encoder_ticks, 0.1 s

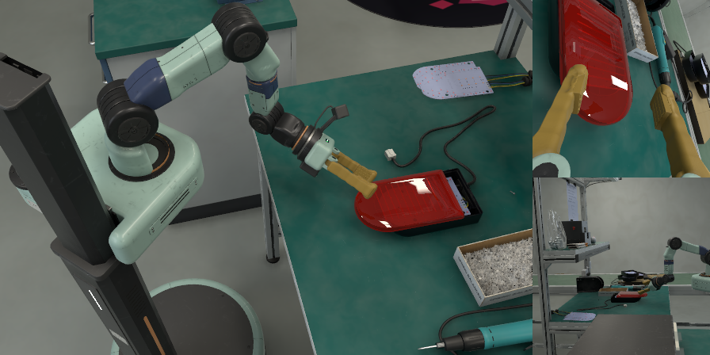R joints 34 58 120 51 -66 141, 279 -339 91, 9 -92 -39, -77 -31 56, 68. Torso joints 677. Camera -340 -560 908, 51 37 -78, 54 -84 -4
2434,2708,3409,2630,1299,3650,68,677

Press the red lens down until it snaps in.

2473,2710,3247,2720,1449,3700,75,677
